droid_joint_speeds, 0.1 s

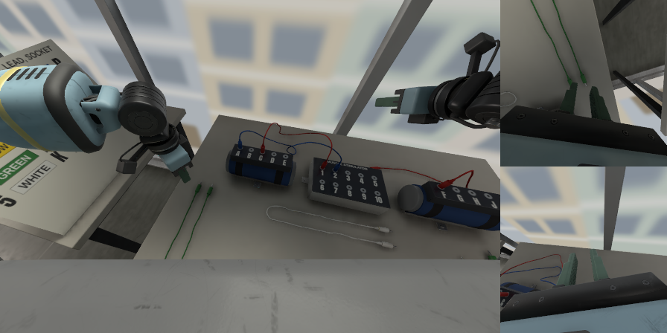R joints 145 76 -115 124 -127 51 58, 564 -348 1061, 82 8 -57, 9 -100 -1, 25. L joints 127 44 -106 118 93 -80 26, 437 186 921, 0 1 -100, 73 68 1, 25. Torso joints 410. Base. Head 0 54. Camera 185 0 1306, 59 0 -81, 0 -100 0

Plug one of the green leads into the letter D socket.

[-0.02, 0.01, -0.01, 0.00, -0.02, -0.02, 0.01, 0.77, -0.19, -0.05, -0.01, 0.45, -0.68, 0.31, 1.85, 0.78, -0.001, 0.000, 0.000, 0.00, 0.00, 0.00]
